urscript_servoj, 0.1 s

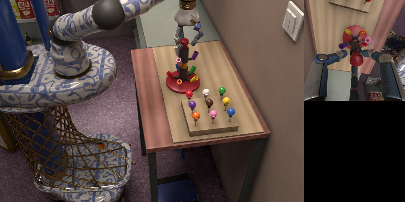R joints 52 59 92 96 -59 89 -123, 518 -2 214, -1 0 -100, -98 22 1, 42, tips 0 -29 146, 26 15 146, -25 15 147. Torso joints 544. Base. Camera 390 -1074 916, -1 73 -69, 100 -2 -4
servoj([0.9083, 1.0384, 1.6009, 1.6755, -1.0262, 1.5498, -2.1509])
rq_move(180)
set_thumb([0.000, -0.029, 0.146])
set_index([0.026, 0.015, 0.146])
set_middle([-0.025, 0.015, 0.147])
set_torso([0.544])
set_base([0.000, 0.000, 0.0000])

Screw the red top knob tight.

servoj([0.9060, 1.0911, 1.6499, 1.6774, -1.0751, 1.5988, -2.5564])
rq_move(184)
set_thumb([0.000, -0.027, 0.146])
set_index([0.024, 0.013, 0.146])
set_middle([-0.023, 0.013, 0.147])
